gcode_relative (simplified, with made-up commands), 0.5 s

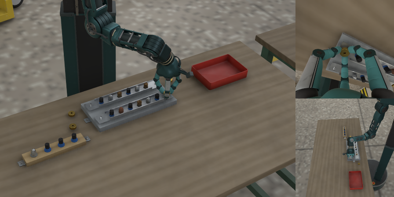R 277 304 43, 0 0 -100, 40 -92 1, 19, tips 0 -18 152, 16 9 152, -15 8 151. Base. Camera 1784 60 1229, -77 9 -63, 8 100 4

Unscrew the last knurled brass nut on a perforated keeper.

G91 G1 X0.1 Y0.2 Z0.4 A0.5 B0.4 C24.2 S19.8
M100 (thumb) 0.0 -12.9 5.2
M100 (index) 15.6 9.2 8.2
M100 (middle) -13.0 7.4 6.5
